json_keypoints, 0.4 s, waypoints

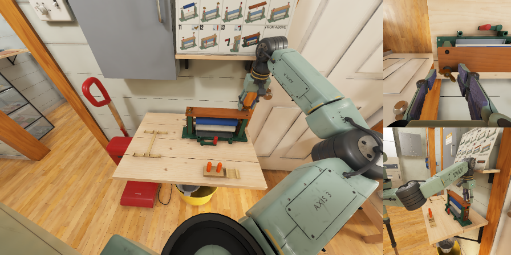R 813 -28 193, 14 4 -99, -29 96 0, 47. Base. Head 21 43. Camera 233 30 539, 68 26 -69, 36 -93 0
{"arm": {"points": [796.7, -33.6, 312.1, 822.7, -60.7, 193.3, 803.4, 3.9, 193.4]}, "base": [0.0, 0.0, 0.000], "head": [0.369, 0.758]}

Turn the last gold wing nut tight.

{"arm": {"points": [796.7, -33.6, 311.2, 817.6, -44.0, 192.3, 808.4, -12.9, 192.4]}, "base": [0.0, -0.1, 0.000], "head": [0.367, 0.756]}
